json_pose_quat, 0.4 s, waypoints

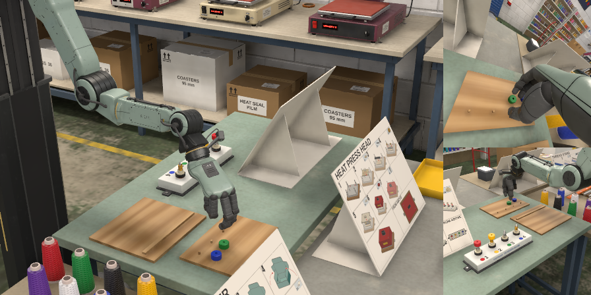R 744 -59 80, -1 1 -100, 92 -38 -1, 34, tips 19 30 148, 31 83 150, 8 83 150, -14 48 80. Base. Camera 1587 -1248 988, -52 74 -43, 82 57 -2
{"arm": {"position": [0.744, -0.059, 0.080], "rotation": [0.005, -0.831, -0.557, 0.001], "gripper": 0.034, "thumb": [0.019, 0.030, 0.148], "index": [0.031, 0.083, 0.150], "middle": [0.008, 0.083, 0.150], "ring": [-0.014, 0.048, 0.080]}, "base": [0.000, 0.000, 0.000]}

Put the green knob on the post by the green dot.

{"arm": {"position": [0.765, -0.082, 0.050], "rotation": [0.003, -0.843, -0.538, -0.002], "gripper": 0.035, "thumb": [0.019, 0.029, 0.148], "ring": [-0.013, 0.049, 0.079]}}
